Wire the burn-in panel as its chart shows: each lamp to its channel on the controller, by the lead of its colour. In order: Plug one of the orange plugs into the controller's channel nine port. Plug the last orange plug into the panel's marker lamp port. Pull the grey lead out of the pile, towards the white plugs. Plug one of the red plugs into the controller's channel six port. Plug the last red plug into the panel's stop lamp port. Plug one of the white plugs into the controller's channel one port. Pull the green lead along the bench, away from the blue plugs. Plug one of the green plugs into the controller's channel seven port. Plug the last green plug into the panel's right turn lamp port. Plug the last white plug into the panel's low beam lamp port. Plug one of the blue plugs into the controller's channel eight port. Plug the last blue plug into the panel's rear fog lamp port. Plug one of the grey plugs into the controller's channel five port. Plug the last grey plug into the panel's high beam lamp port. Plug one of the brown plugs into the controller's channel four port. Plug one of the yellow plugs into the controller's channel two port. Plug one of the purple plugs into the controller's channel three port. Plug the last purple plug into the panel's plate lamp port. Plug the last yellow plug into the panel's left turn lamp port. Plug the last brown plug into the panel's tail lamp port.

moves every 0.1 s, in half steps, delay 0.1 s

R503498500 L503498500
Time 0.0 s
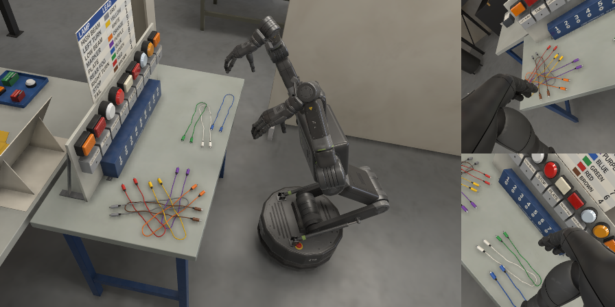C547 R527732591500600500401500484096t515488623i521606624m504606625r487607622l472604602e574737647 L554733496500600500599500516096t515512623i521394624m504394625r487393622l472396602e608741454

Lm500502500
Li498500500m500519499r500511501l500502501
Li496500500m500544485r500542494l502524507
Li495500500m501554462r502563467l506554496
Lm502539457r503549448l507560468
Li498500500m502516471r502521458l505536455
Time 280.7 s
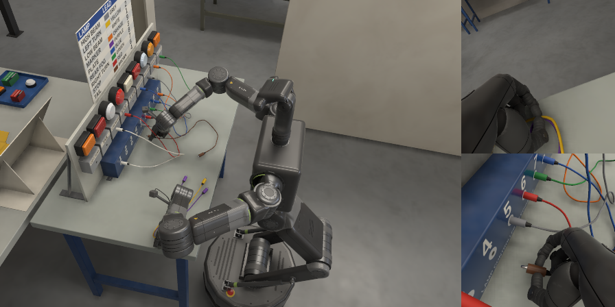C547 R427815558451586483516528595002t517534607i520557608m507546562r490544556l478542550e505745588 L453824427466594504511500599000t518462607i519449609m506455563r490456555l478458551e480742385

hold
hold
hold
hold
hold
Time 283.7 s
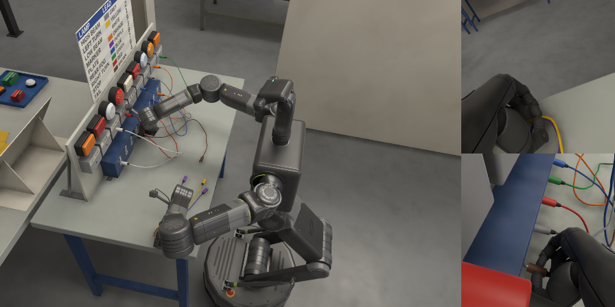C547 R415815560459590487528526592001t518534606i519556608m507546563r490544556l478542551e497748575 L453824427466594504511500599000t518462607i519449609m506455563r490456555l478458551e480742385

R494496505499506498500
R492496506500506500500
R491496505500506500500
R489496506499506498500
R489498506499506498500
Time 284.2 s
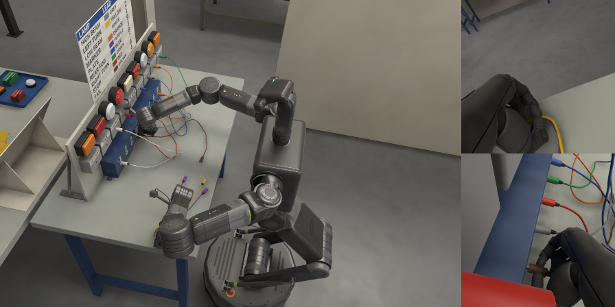C547 R414815560460591488533527591001t516535606i519557608m507546563r490544556l478542551e496748572 L453824427466594504511500599000t518462607i519449609m506455563r490456555l478458551e480742385

R489498506
hold
R489496506500502500500
hold
R492498506
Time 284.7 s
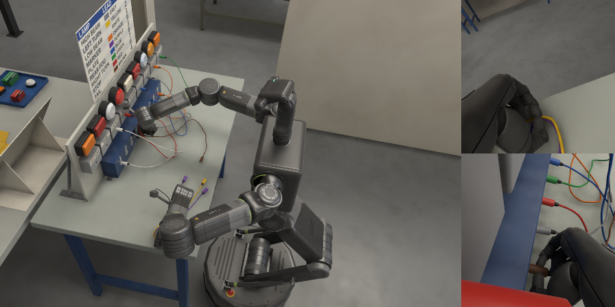C547 R414815560460591489535526590001t515535606i518557608m507546563r490544556l478542551e495749570 L454824427466594504511500599000t518462607i519449609m506455563r490456555l478458551e480742385

hold
hold
R497498505
R501498504501498502500
R502496506501496502500
R502496506501494502500
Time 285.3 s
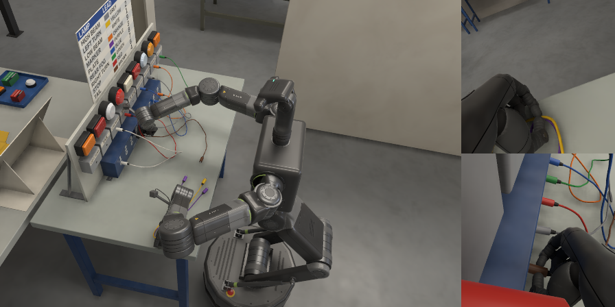C547 R414815560460591489535526590001t516535606i519557608m507546563r490544556l478542551e495749571 L453824427466594504511500599000t518462607i519449609m506455563r490456555l478458551e480742385

R501496507
R496496508
R492496506
R491494508
R491492508
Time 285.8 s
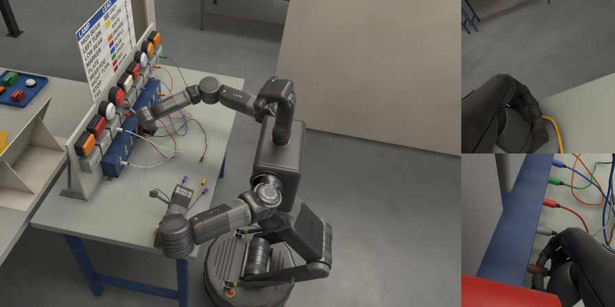C547 R414815560460591488532526591001t516535606i519557608m507546563r490544556l478542551e495748572 L453824427466594504511500599000t518462607i519449609m506455563r490456555l478458551e480742385

R491490508
Rt508524483i506478483
R495492507
hold
hold
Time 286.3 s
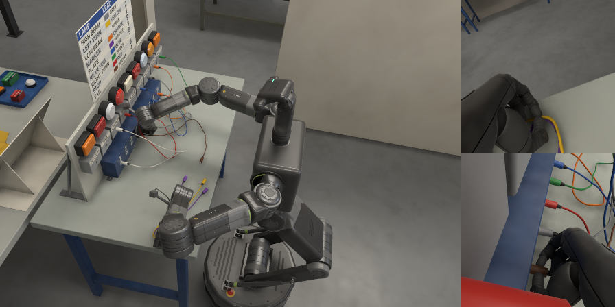C547 R413815560460591488532526591001t516535607i518557608m507546563r490544556l478542551e495748572 L453824427466594504511500599000t518462607i519449609m506455563r490456555l478458551e480742385

R499492506t504513493i503487493 Lt500491495i502508494m500500501r500501501
R502492506t499500500i500499500 Lt500498498i500499497m500500502r499500503l500500502
Rt500499500i500501500 Lt499507499i499489499m500500506r500502505l501503505
R503494503t500499499i500501499 Lt499510501i498486499m500501506r500502506l501503507
Rt501498499i500501499 Lt499511502i498487500m500501505
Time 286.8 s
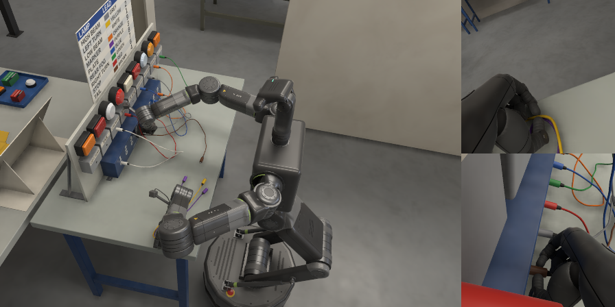C547 R413814561460591488532526591004t515533607i518558609m507546563r490544556l478542551e496748572 L453824427466594504511500599002t518465606i518442607m507455567r490458560l478460555e480742385

R507492502t501497499i500502499 Lt500505500i499494500l500500504
R518484501t501493501i499508499m500499504r500498503l500499503 Lt500501499i500499500m500500505r500500502
R532474498t501496500i499507500m500499506r500499503 L503494500r500500502
R555468492m500500506r500498506l501498506 L503480500r500500502
R578466489t501501500i500501500m500500506r500500504l501499503 L501462502500502500500r500500502
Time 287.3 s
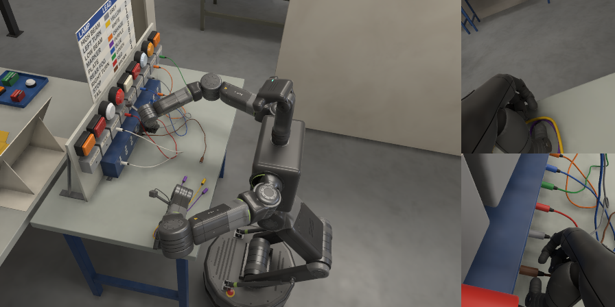C547 R417811560459591488532526591013t517527607i517566608m507545568r490542559l478541554e497746575 L453824427466594504511500599012t517472606i518434607m507456574r490459564l478461560e480742385

R600466487m500499505r500500503l500500503e539464558 L499440498500510500500
R611470485m500499504r500500502l500500502e543464557 L497420497500520500500r500501501e532452469
R615476480499500498500r500500502 L494406492500532500500
R615476474499504498500 L490396490500542500500
R609478464503518495500r500499501l501500501 L487396487500548500500
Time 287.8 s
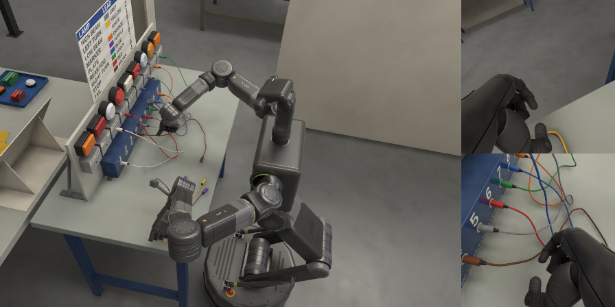C547 R443803556459590488532527591012t517528607i517566608m507544574r490542564l478540558e508737589 L452806426467594510528500596012t517472606i518434607m507456574r490460566l478461560e487733377

R602476449509534492500r500499501 L483394485500550500500
R593476431511546491500e467444437 L482394484498550501500
R584476420511552491500r500499501l500499501e461418406 L482392484498552501500
R571474410510556490500e461414385 L483392485500552500500
R562476402508558488500e463444384 L485396484500550500500
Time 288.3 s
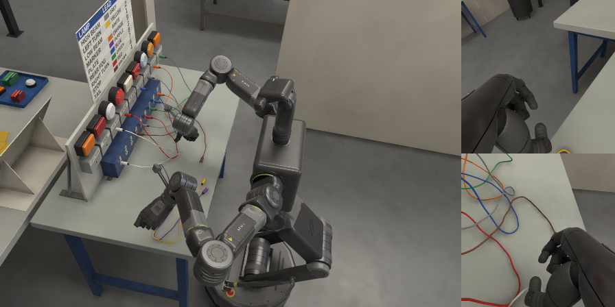C547 R467798541463593509562518576012t517528607i517566608m507544574r490540565l479539559e505726581 L448779423474594523567500575012t517472606i518434607m507456574r490460566l478461560e508731360

R553474396506560488500e465474392 L486400488500544500500
R550478396504562489500e470496409 L487412490498534501500
R550480396501562489500e475506418 L489428496498524501500
R549482394500562490500e481508428 L493450498500512500500
R549492394497562490500e483514437 L497472500
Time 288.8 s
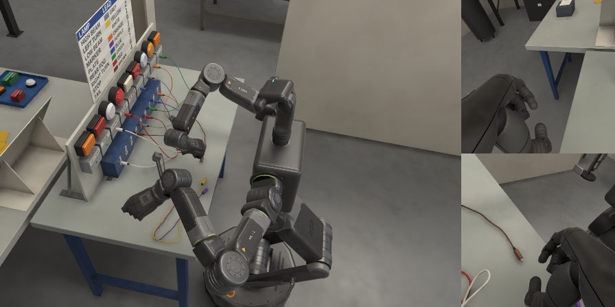C547 R481792515482594528593508535012t517528607i517566608m507544574r490540566l478539560e496719556 L444757420483594529586500551012t517472606i518434607m507456574r490460566l478461560e517733355

R545508397495560491500e481532451
R540542412494558492500e476562473
R530572432493554495500e475586494 Le502502499
R519588459492550496500
R509592480492542496500
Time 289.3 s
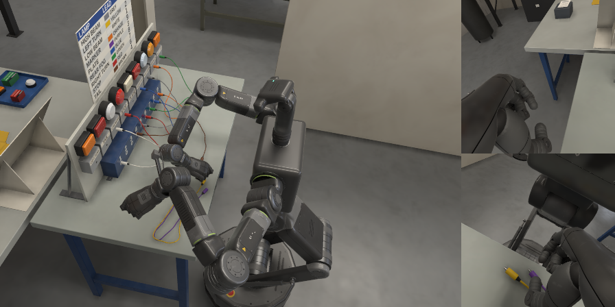C547 R491801493502596529599502486012t517528607i517566608m507544574r490540566l478539560e491730547 L444755419483594530586500550012t517472606i518434607m507456574r490460566l478461560e517732355

R505576493493528498500
R503554497497516500500
R502526499498506501500
hold
hold
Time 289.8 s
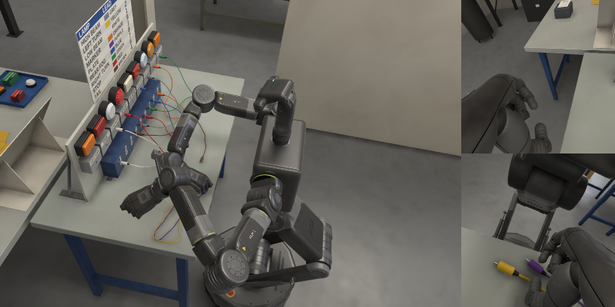C547 R492816491509596525595500468012t517528607i517566608m507544574r490540566l478539560e489742549 L444755419483594530586500550012t517472606i518434607m507456574r490460566l478461560e517731355

hold
R505506519498502501500
R509514537
R512528550499504498500
R513538548499504498500
R509538534
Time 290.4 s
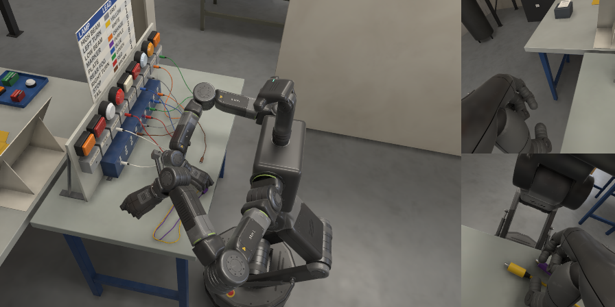C547 R493819497509597524594500467012t517528607i517566608m507544574r490540566l478539560e490743555 L444755419483594530586500550012t517472606i518434607m507456574r490460566l478461560e517731355

R505530516498502501500
R503516503
R504506502
R501500502
hold
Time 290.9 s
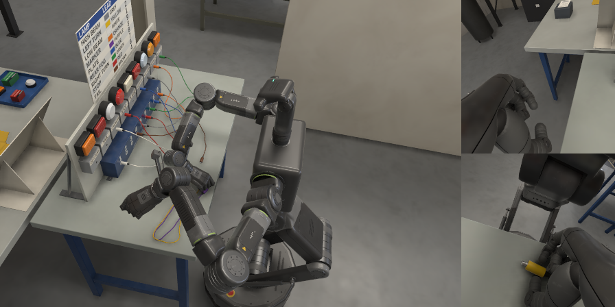C547 R494826501509597523594499465012t517528607i517566608m507544574r490540566l478539560e491747559 L444755419483594530586500551012t517472606i518434607m507456574r490460566l478461560e517732355

hold
Rr500501501
hold
Rt500503500i500497500
Rt500505500i500495500
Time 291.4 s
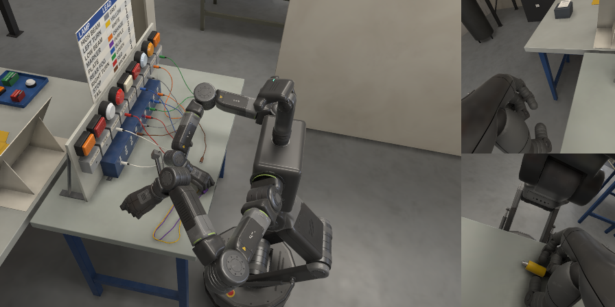C547 R494826501509597523594499465012t517528607i517566608m507544574r490540566l478539560e491747559 L444755419483594530586500550012t517472606i518434607m507456574r490460566l478461560e517731355

hold
Ri500495500
Ri501495500
Rt500501500i501495500
Rt501502498i501496498r500500499
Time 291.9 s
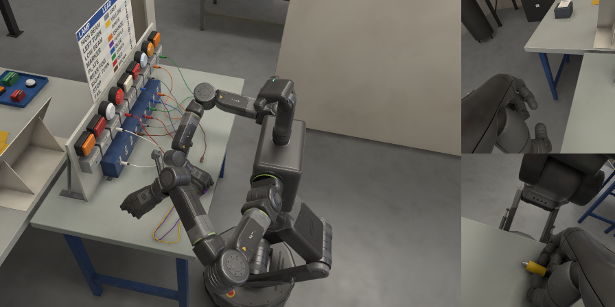C547 R494826501509597523594499465004t517533607i518560608m507544574r490541566l478539560e491747559 L444755419483594530586500550012t517472606i518434607m507456574r490460566l478461560e517731355

Rt502510494i502490494m500500497r500500497l501501498
Rt502517489i503485489
Rt502518489i503484489m500500497r500500497l501500497
Rt501515493i502486492m500500497r500500497l501500497
Rt501513494i502487493m500500497r500500497
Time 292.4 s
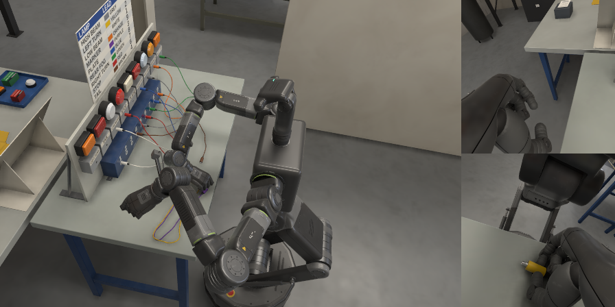C547 R494826501509597523594499465001t518535605i519557607m507544571r490541563l479539557e491747559 L444755419483594530586500550012t517472606i518434607m507456574r490460566l478461560e517732355

Rm500500497r500500497l500500498
Rm500500497r500501497l500500498
hold
Rt502508496i500491496m500500497r500501497l500501498
Rm500500497l500501498
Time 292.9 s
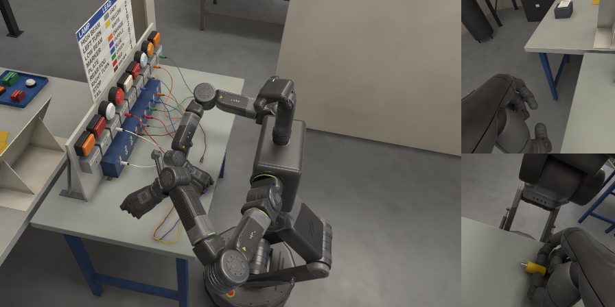C547 R494826501509597523594500465001t517535606i520557607m507544566r490541559l479540554e491747559 L444755419483594530586500551012t517472606i518434607m507456574r490460566l478461560e517731355

Rr500501498
Rm500501498l500501499
hold
R501490502
R501478502
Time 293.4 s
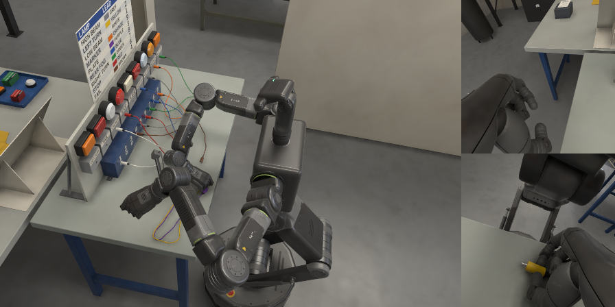C547 R494826501509597523594500465002t518535606i519557608m507545563r490542556l478541551e491747559 L444755419483594530586500550012t517472606i518434607m507456574r490460566l478461560e517731355

R498454501501494502500
R496432498503486500500
R486412496504472502500
R475402494505460503500i502491494r499501499
R457402491507450505500
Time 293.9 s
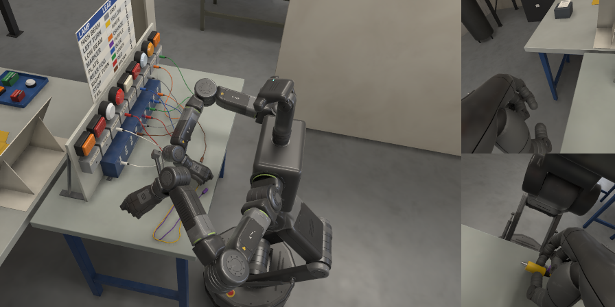C547 R492813501506597525597501474002t518535606i519557608m507545562r490542556l478541551e491739557 L444755420483594530586500550012t517472606i518434607m507456574r490460566l478461560e517731355

R440412489508444507500t501511495i501489493
R422432489509442508500t501513494i501487492e493492431
R407448490508440509500t502515492i503485491e491518435 Le499506498
R400468493506440508500t502517491i503484490e496510431
R396480499506440511500t503519489i503482487e505484432 Le504496499
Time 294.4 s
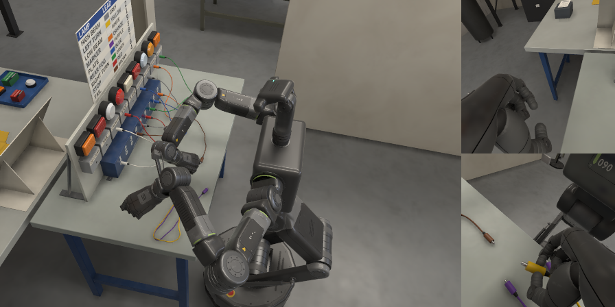C547 R474793498487595529597507523001t518535606i520557607m507545562r489543556l478541551e490733542 L444755419483594530586500551012t517472606i518434607m507456574r490460566l478461560e517732355

R396498504504438512500e503494446
R395508510503438513500e499516470 Le506496498
R396526517500438513500i504482488e491542492
R398538526500438513500e490550513
R404546536499440511500e490558536
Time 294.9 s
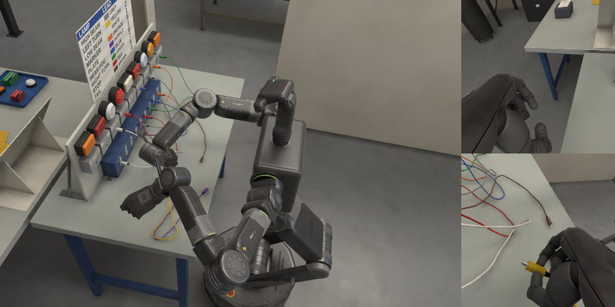C547 R447793499466592519572513569001t518535606i519557607m507545562r489543556l478541551e490735532 L444755419483594530586500551012t517472606i518434607m507456574r490460566l478461560e517731356

R411552546497442512500e493556555
R428560560496446511500e496552575
R446564574496448511500e503536593
R462560584496458508500e509528598
R477550583497474505500e514526584
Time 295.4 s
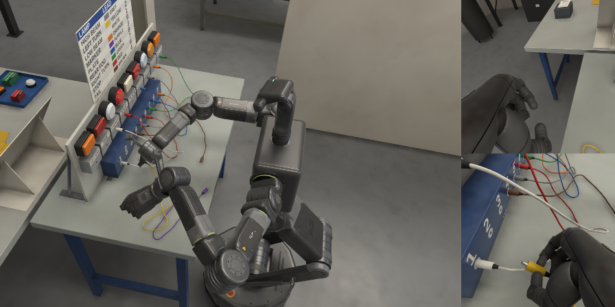C547 R426806511454589497529519594001t518535606i519557607m507545562r489543556l478541551e489747547 L444755419483594530586500550012t517472606i518434607m507456574r490460566l478461560e518731355

R488536571498486504500e513526564
R494524553t502516492i504484490l500501499
R499514531t501511495i502488493m500501499r500501499
R501504514t501507497i502491495
hold
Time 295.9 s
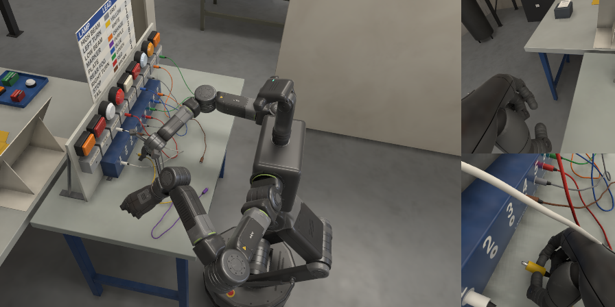C547 R422815526453588489516520597001t518535606i521557608m507545562r489543555l478542551e492752562 L444755420483594530586500550012t517472606i518434607m507456574r490460566l478461560e518731355

Rt502508496m500500501
hold
hold
R481500505499504493500
R459502507497506487500
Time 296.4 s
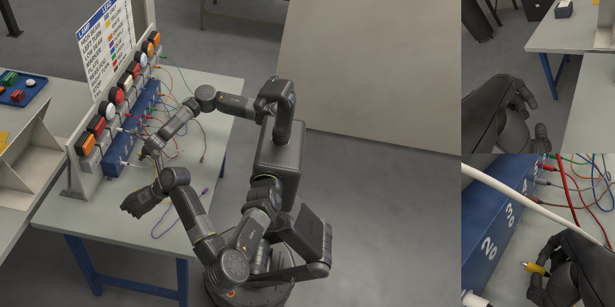C547 R422815526453588489516520597002t518534606i519557608m507546562r490544555l478542550e492752562 L444755419483594530586500551012t517472606i518434607m507456574r490460566l478461560e518731355

R452504508496504488500
R459502507497502493500t501511495i501490494m500499500r500500501
R474498506t502513493i502488492
R484496505t502512494i503489493
R489498506t501508496i502492495
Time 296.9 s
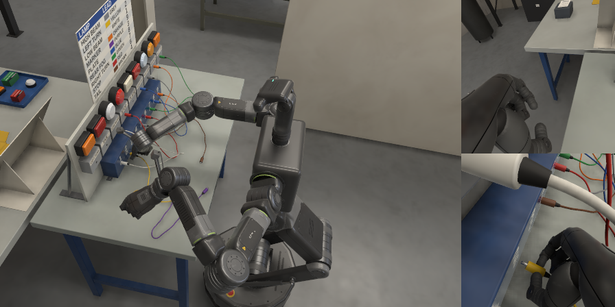C547 R412817528460591489521521595002t518534606i518557607m507545563r490543556l478542550e490754552 L444755419483594530586500551012t517472606i518434607m507456574r490460566l478461560e518731355

R491498505
Rt502509496i497490494
R497498503t503511495i500488493
Rt504513494i502487492
Rt504515492i502485490
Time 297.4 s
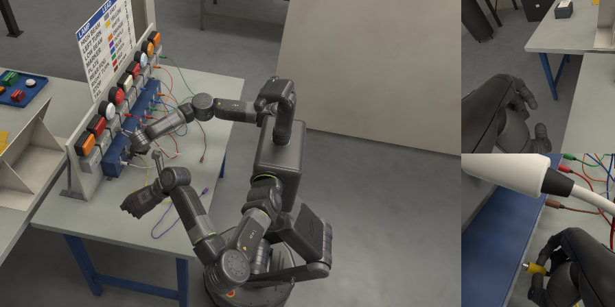C547 R410816528460591489521521596001t517535606i520557608m507545562r490543556l478542550e489755551 L444755419483594530586500551012t517472606i518434607m507456574r490460566l478461560e518731355

Rt504517491i501483488
Rt505519490i504482488
hold
Rt504519489i504482487
R501494504t504522487i505479485
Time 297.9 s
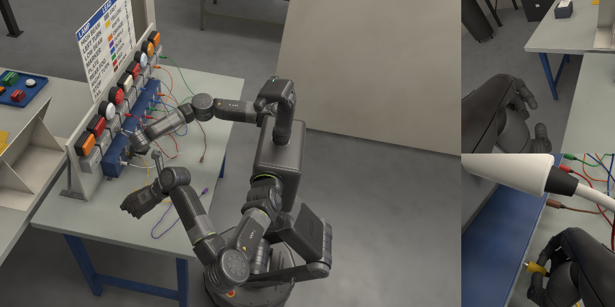C547 R410817528460591489521521596001t518535606i519557607m507545562r490543556l478542550e489755550 L444755419483594530586500550012t517472606i518434607m507456574r490460566l478461560e518731355

R501492504i505479484
R498490504
R497490505t504522486
R494490505500504500500
R491492505
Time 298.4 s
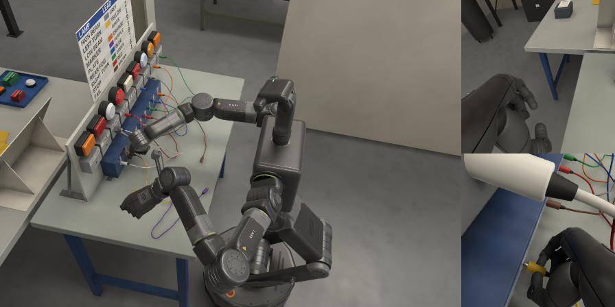C547 R410816528460591489521521596001t518535606i519557607m507545562r490543556l478542550e489754550 L444755419483594530586500551012t517472606i518434607m507456574r490460566l478461560e518731355

R487492506501506502500
R487492506500506500500
R485492507500506500500e497510474
R483494508500506500500e500514474
R485496507
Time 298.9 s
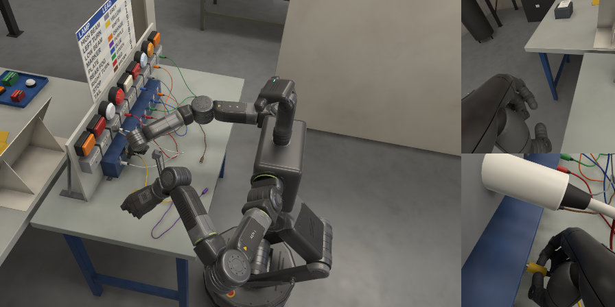C547 R409815528461591491525521594001t517535606i518557608m507545562r490543556l478542550e489755546 L444755419483594530586500550012t517472606i518434607m507456574r490460566l478461560e518731355

hold
hold
hold
R494496505t506520488i505480485
R495496504t503510495i502490494
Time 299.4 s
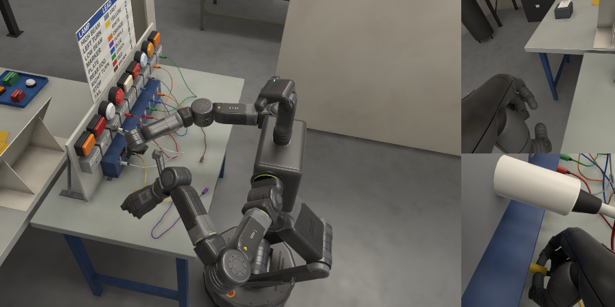C547 R408815529461592491527521594001t516535606i518557608m507545562r490543556l478542550e489757544 L444755419483594530586500550012t517472606i518434607m507456574r490460566l478461560e518731355

R497496505t500499500i500499500
Ri500501500
R498496504t500498500i500501500
R503494500t501498500i500501499
R514484502t501496500i500503499
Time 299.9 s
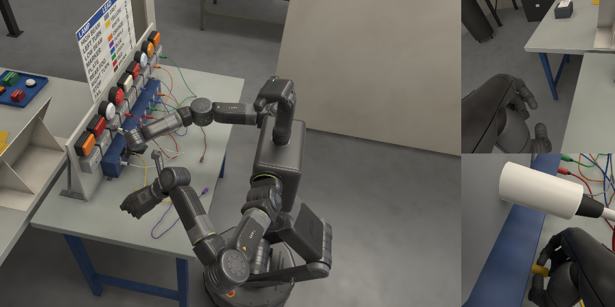C547 R407815529460591491527521594004t516533606i518560608m507545562r490543556l478542550e489756545 L444755419483594530586500551012t517472606i518434607m507456574r490460566l478461560e518731355

R529472497t501493501i499507499m500499505r500498503l500500503
R549458494500506500500t501496500i499506500m500499506r500499503l500498503
R568450489503512500500t501499500m500500506r500499505l501498504
R583450479506530501500i500500501m500500506r500499503l501498505
R589460464509548498500m500500505r500497504e497468477
